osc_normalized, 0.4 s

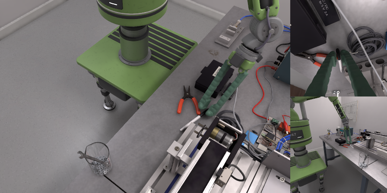R 336 579 811, 49 -13 -86, 26 97 0, 14. Camera 870 689 1534, -48 -36 -80, -60 80 1

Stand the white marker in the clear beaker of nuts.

[-0.002, -0.002, -0.059, -0.001, 0.000, 0.013, 0.80]
